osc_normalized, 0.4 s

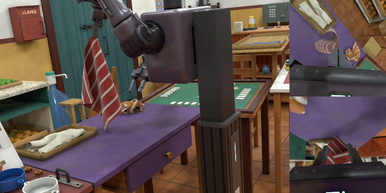R 447 -205 949, 0 76 -65, -100 1 0, 50. L 456 30 1269, 38 -1 -93, 65 -71 27, 2. Base. Camera -643 1170 1341, 58 -78 -24, -81 -58 -11

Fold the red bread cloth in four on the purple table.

[0.000, 0.000, 0.000, 0.000, 0.000, 0.000, 0.08, 0.000, 0.000, 0.000, 0.000, 0.000, 0.000, 1.00, 0.000, 0.000, 0.000]
